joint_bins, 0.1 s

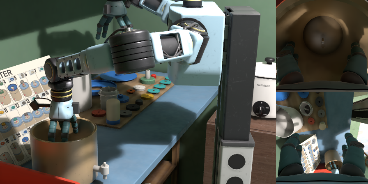R joints 107 51 -74 127 -63 106 112, 323 -146 337, 0 0 -100, -87 49 0, 112, tips 19 -66 131, 19 66 131, -19 66 131, -19 -66 131. L joints 109 65 -124 115 -90 72 -42, 423 283 109, 0 1 -100, 0 -100 -1, 112, tips 18 79 125, 19 -74 127, -19 -75 126, -19 80 124. Torso joints 770. Base. Camera 132 1408 640, 6 -95 -31, -100 -7 1

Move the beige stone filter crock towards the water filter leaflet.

128 129 128 129 128 128 128 255 128 128 128 128 128 128 128 128 128 128 128 128 133 125 131 135 132 132 137 255 128 128 128 128 128 128 128 128 128 128 128 128 128 128 128 128
